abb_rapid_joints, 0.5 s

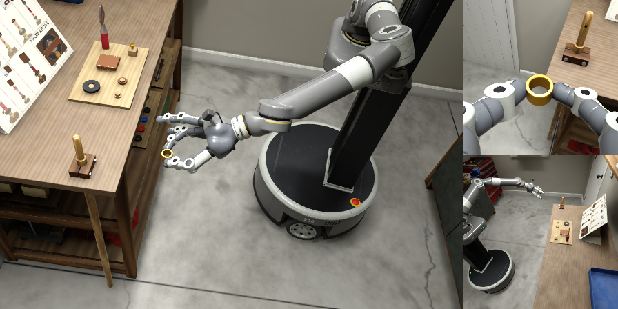R joints -101 70 -64 65 1 26 142, 506 764 1029, 82 37 -45, 41 -91 0, 24, tips 0 -26 176, 30 95 177, 0 21 177, -30 100 175. Torso joints 725. Base. Camera 282 1437 1914, 7 -63 -77, -96 -25 12
MoveAbsJ [-100.7,69.9,-63.5,65.3,1.4,26.1,141.9], vmax, fine, tool0;
g_MoveTo 23.8;
Set_thumb [0.0,-26.3,176.2];
Set_index [30.3,94.6,176.6];
Set_middle [0.0,20.9,176.7];
Set_ring [-30.3,99.8,174.7];
Set_torso [724.5];
Set_base [0.0,0.0,0.0];

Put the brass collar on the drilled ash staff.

MoveAbsJ [-100.8,69.8,-63.5,65.4,1.4,26.0,141.9], vmax, fine, tool0;
g_MoveTo 9.2;
Set_thumb [0.0,-19.8,174.2];
Set_middle [0.0,11.9,173.7];
Set_ring [-30.3,99.6,174.8];
Set_base [140.6,-0.1,-0.1];
